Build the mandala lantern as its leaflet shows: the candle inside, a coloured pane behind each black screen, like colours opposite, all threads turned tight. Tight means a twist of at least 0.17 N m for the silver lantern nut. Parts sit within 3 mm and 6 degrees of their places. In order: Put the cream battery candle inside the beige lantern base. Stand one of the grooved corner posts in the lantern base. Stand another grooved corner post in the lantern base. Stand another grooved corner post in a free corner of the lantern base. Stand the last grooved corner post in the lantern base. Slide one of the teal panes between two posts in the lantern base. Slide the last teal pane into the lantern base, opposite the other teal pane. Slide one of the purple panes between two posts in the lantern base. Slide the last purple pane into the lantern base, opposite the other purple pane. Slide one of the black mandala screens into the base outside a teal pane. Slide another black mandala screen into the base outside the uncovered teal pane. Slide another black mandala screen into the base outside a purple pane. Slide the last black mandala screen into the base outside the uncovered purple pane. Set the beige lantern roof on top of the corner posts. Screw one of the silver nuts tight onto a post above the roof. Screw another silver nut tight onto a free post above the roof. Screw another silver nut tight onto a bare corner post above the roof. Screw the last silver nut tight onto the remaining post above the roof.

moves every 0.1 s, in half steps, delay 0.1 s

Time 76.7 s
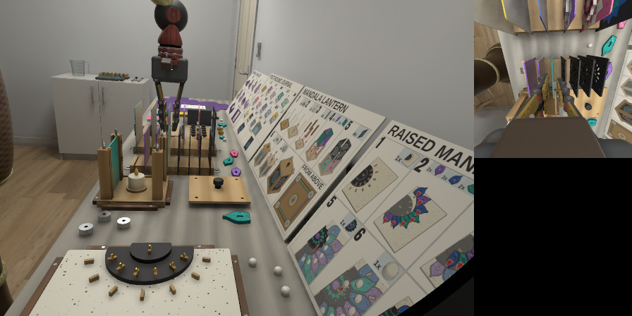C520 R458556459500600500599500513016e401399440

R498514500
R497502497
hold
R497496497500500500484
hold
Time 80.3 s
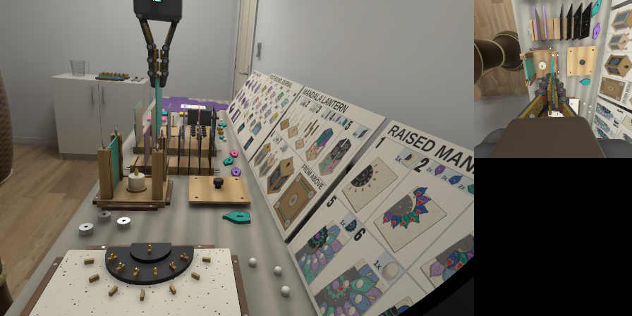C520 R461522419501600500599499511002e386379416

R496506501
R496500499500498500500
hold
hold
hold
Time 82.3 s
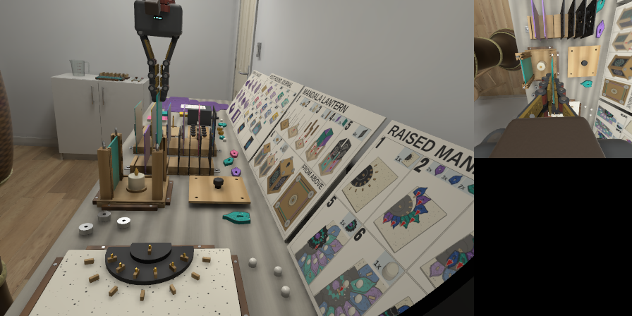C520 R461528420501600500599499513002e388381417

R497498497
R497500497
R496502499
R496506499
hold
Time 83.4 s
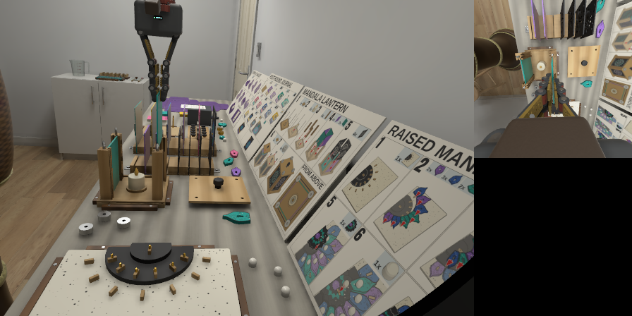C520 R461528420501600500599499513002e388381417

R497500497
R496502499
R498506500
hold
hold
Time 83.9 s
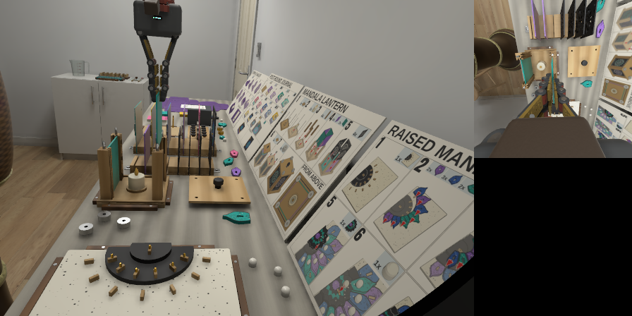C520 R461528420501600500599499513002e388381417

hold
R496500499500498500500
R494492499
R494486499500498500500
R497482497500498500500
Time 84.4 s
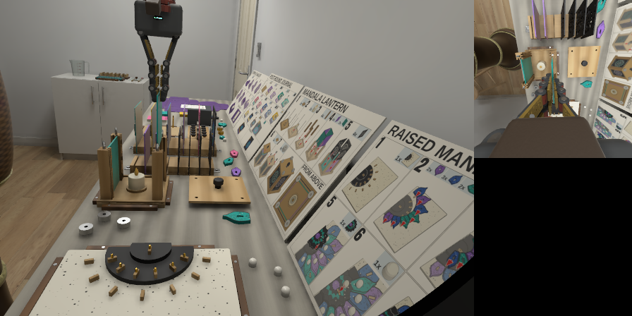C520 R461527420501600500599499514002e388381417

R497490497500500500500
R497498497500502500500
hold
R498498500500502500500
R498498500
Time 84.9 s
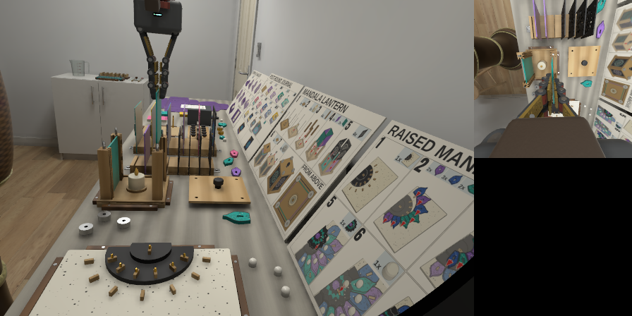C520 R461526420501600500599499514002e387381417

hold
hold
R497500497
R494502499
R496504499
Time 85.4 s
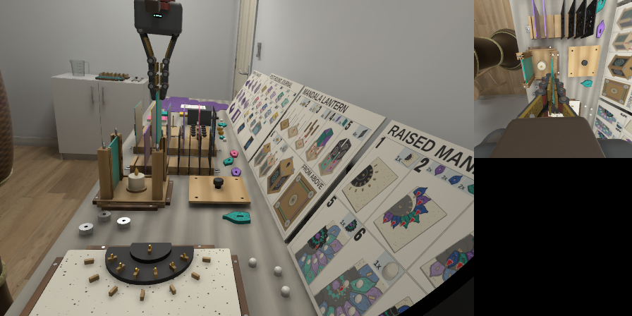C520 R461527420501600500599500513002e388381417

R498504500
R498504500
R497506497
hold
hold
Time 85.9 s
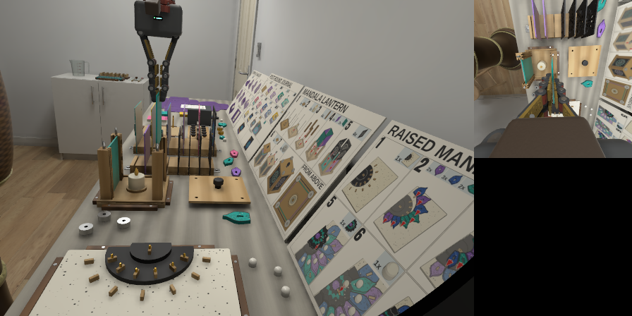C520 R461528420501600499599499513002e389382417

R497500497
R497494497
hold
hold
R494498499
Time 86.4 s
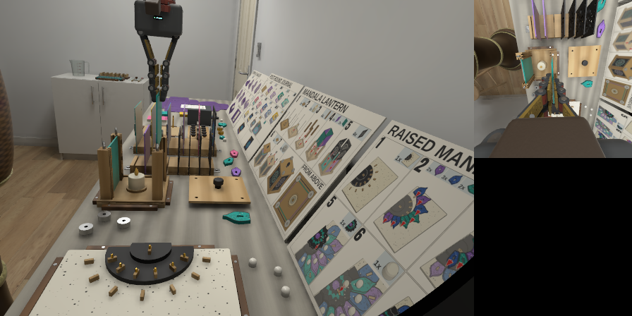C520 R461528420501600500599500513002e388381417

R496500499
R498502500
R498506500
hold
hold
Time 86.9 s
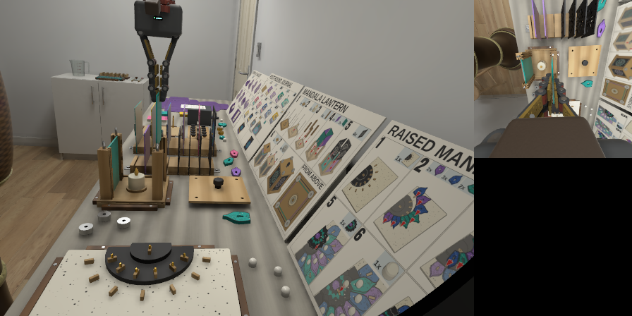C520 R461528420501600499599499513002e388382417

hold
R495498497
R495494497
R497494497
hold
R498498500
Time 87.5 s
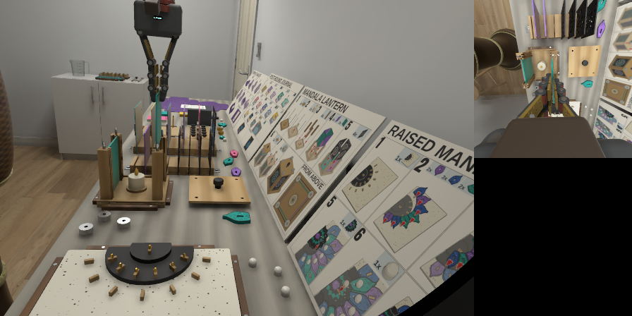C520 R461528420501600500599500513002e388381417

R498500500
R496502499
R497502497
hold
R498498498
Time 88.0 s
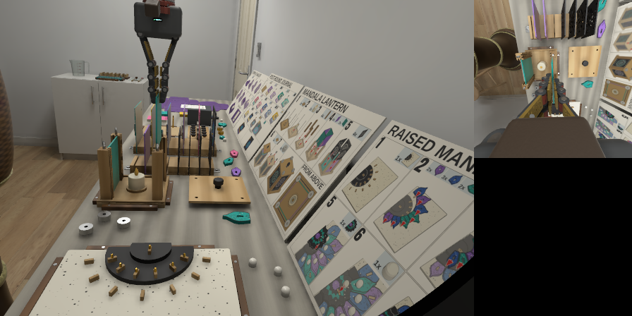C520 R461529420501600500599499513002e389382417

hold
hold
R496520499
R496544499
R498558500
R500560498500500498500
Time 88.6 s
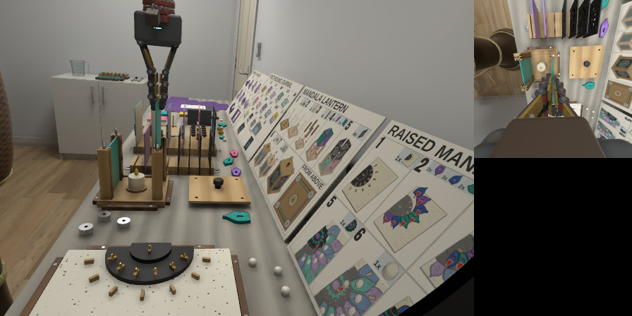C520 R461536420500600500599500513002e394387417

R498564498
R496562499
R496556499
R496548499
R498534500
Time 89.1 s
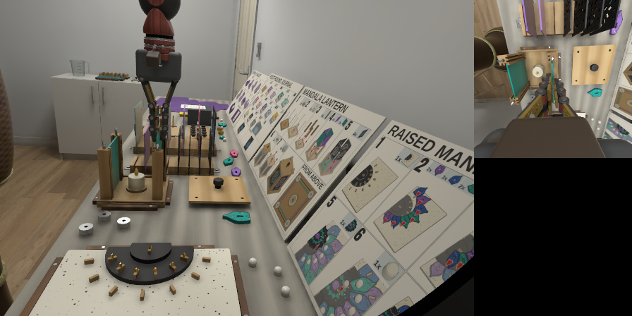C520 R461553420501600500599499513002e402397417

R498520498
R498508498
hold
hold
R498498500500500500510
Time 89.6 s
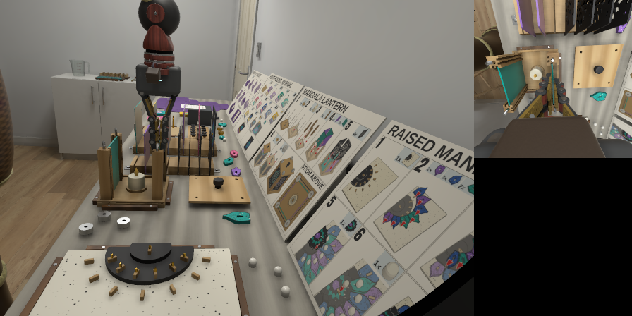C520 R461558420501600500599499513002e404399418

hold
hold
hold
hold
hold
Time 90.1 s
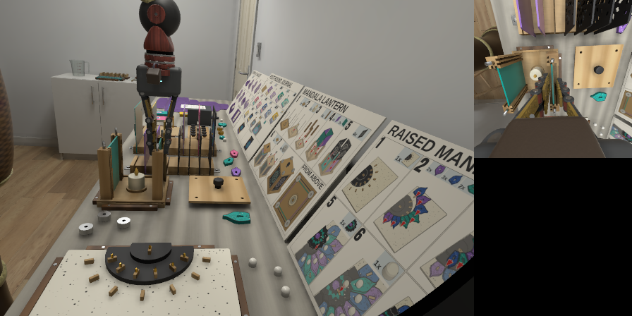C520 R461558420501600500599499513016e404400418

hold
hold
R498474498
R498450498
R496430499
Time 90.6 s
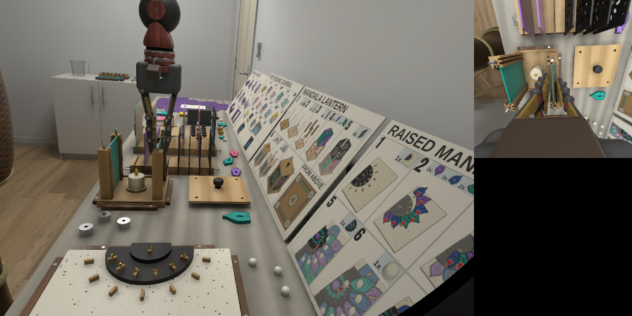C520 R462553420501600500599499513016e401396417

R491424504
R485428523
R476442546
R467466569
R460486583
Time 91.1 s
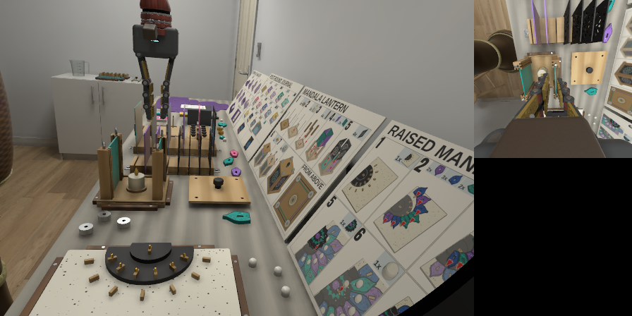C520 R456537430501600500599499513016e391385422

R457496587
R457500585
R458506583
R459516575
R470540553
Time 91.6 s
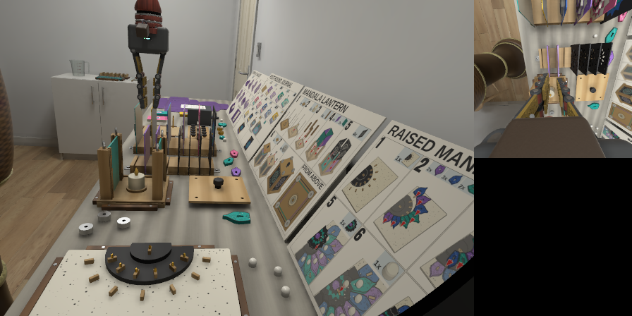C520 R446539453501600499599499513016e386384434

R484558527
R494554509
R496536499
R497516497502500500500
hold
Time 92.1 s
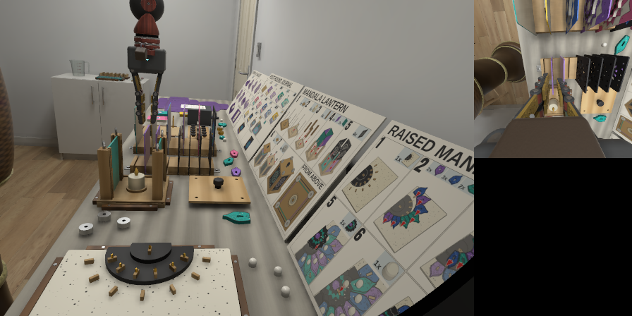C520 R444551457500600500599500513016e392392438

hold
hold
R498516500
R498536500
R497540497
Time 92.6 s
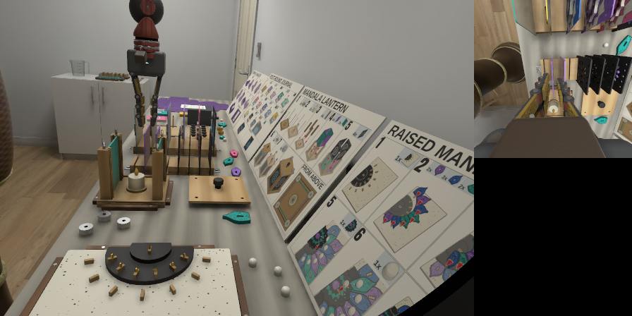C520 R443555457500600500599500513016e394395439

R498530498
R496516499
hold
hold
R497496497500500500484
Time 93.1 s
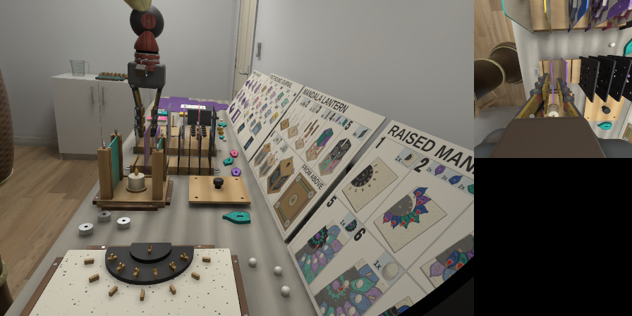C520 R444560457500600500599500513016e396398440

hold
hold
hold
hold
hold
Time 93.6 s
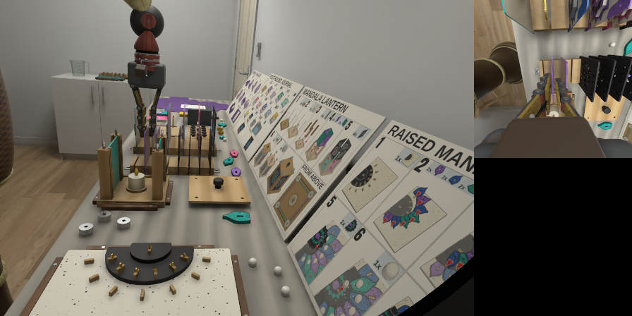C520 R444560457500600500599500513004e397398440

hold
hold
R497476497
R497454497
R498430500
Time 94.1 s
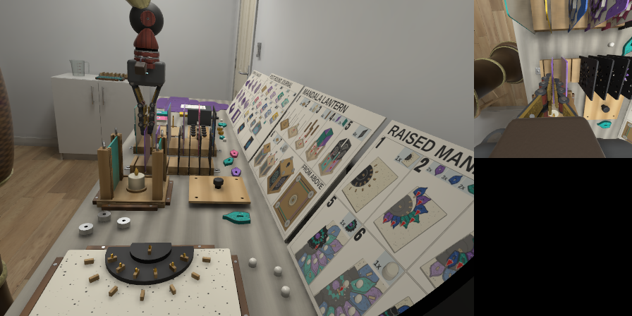C520 R444557457500600500599500513002e396397440

R496416499
R498410500
R498410498
R498410498
R500410498
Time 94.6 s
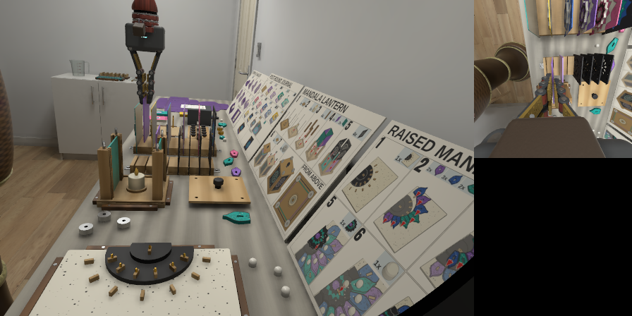C520 R443532457500600500599500513002e381380435

R499410494500504500500
R499414484500512500500
R501436457500536500500
R505464431500558502500
R507486420500568502500
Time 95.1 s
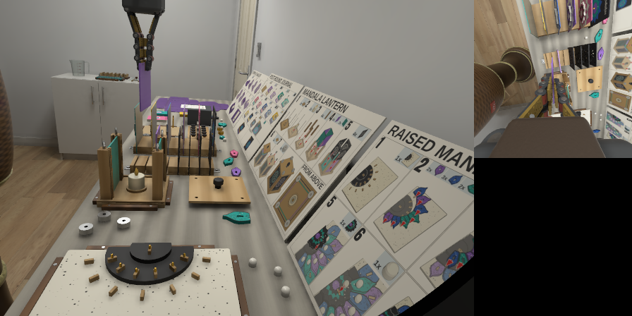C520 R444514451501600500600499494002e372372429

R509494418500570500500
R507498418498570500500
R505496417498570500500
R505496419498570500500
R505496417498570500500
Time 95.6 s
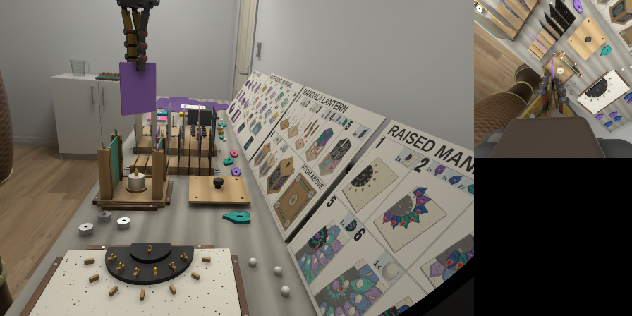C520 R447514426500600501570501429002e372371418

R507498418498570500500
R507502420498568500500
R505522429498558500500
R504542444498544500500
R500546469498524500500
